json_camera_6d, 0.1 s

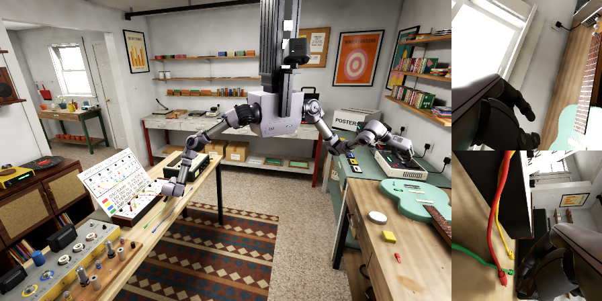R -327 258 1536, 49 31 81, -65 -49 58, 0, tips 15 38 125, 21 55 125, 5 44 75, -11 40 66, -27 38 59. L 935 44 1141, 54 75 37, -53 -4 85, 7, tips 15 -31 124, 22 -62 126, 5 -44 74, -11 -40 66, -27 -38 60. Base. Camera 1678, -3 -92 -38
{"right": {"position": [-0.327, 0.258, 1.536], "rotation": [-0.582, 0.812, 0.041, -0.645, -0.492, 0.584], "gripper": 0.000, "thumb": [0.015, 0.038, 0.125], "index": [0.021, 0.055, 0.125], "middle": [0.005, 0.044, 0.075], "ring": [-0.011, 0.040, 0.066], "little": [-0.027, 0.038, 0.059]}, "left": {"position": [0.935, 0.044, 1.141], "rotation": [-0.654, 0.656, -0.377, -0.530, -0.042, 0.847], "gripper": 0.007, "thumb": [0.015, -0.031, 0.124], "index": [0.022, -0.062, 0.126], "middle": [0.005, -0.044, 0.074], "ring": [-0.011, -0.040, 0.066], "little": [-0.027, -0.038, 0.060]}, "base": [0.000, 0.000, 0.000]}

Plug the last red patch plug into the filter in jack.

{"right": {"position": [-0.328, 0.267, 1.540], "rotation": [-0.582, 0.812, 0.035, -0.645, -0.487, 0.589], "gripper": 0.000, "thumb": [0.015, 0.038, 0.125], "index": [0.021, 0.055, 0.125], "middle": [0.005, 0.044, 0.075], "ring": [-0.011, 0.040, 0.067], "little": [-0.027, 0.038, 0.059]}, "left": {"position": [0.935, 0.044, 1.141], "rotation": [-0.654, 0.656, -0.377, -0.530, -0.042, 0.847], "gripper": 0.006, "thumb": [0.015, -0.031, 0.124], "index": [0.021, -0.061, 0.125], "middle": [0.005, -0.044, 0.074], "ring": [-0.011, -0.041, 0.066], "little": [-0.027, -0.038, 0.059]}, "base": [0.000, 0.000, 0.000]}
